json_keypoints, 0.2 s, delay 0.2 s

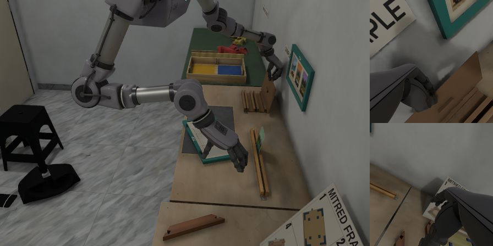R 311 -309 272, 0 0 -100, 100 0 0, 96, tips 15 -12 123, 26 105 124, 5 106 125, -16 106 122, -40 102 103. L 411 631 152, -14 -3 -99, -99 -3 15, 0, tips 15 -39 124, 21 -53 126, 5 -51 125, -11 -49 122, -28 -49 110. Base. Camera 414 -1038 849, -25 81 -53, 96 29 0
{"right": {"points": [311.0, -309.3, 391.8, 253.0, -309.3, 271.8, 369.0, -309.2, 271.7], "thumb": [15.0, -12.1, 123.1], "index": [25.9, 105.4, 124.4], "middle": [5.0, 106.3, 125.3], "ring": [-16.1, 106.2, 121.7], "little": [-39.7, 102.0, 103.2]}, "left": {"points": [428.3, 634.7, 270.6, 401.1, 630.4, 153.4, 420.8, 631.1, 150.5], "thumb": [15.2, -39.4, 123.9], "index": [20.9, -53.0, 125.5], "middle": [5.0, -51.1, 124.8], "ring": [-10.9, -48.5, 122.4], "little": [-28.4, -48.7, 109.6]}, "base": [0.0, 0.0, 0.000]}

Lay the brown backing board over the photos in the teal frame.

{"right": {"points": [311.2, -308.9, 391.7, 253.2, -308.8, 271.7, 369.2, -308.7, 271.7], "thumb": [15.0, -12.0, 123.1]}, "left": {"points": [400.5, 612.0, 317.8, 371.2, 607.0, 201.1, 390.9, 608.0, 197.9], "thumb": [17.3, -59.4, 115.3], "index": [19.9, -40.6, 120.2], "middle": [5.0, -45.8, 122.4], "ring": [-10.9, -43.5, 120.3], "little": [-28.3, -49.0, 109.6]}, "base": [-0.1, -0.2, 0.000]}
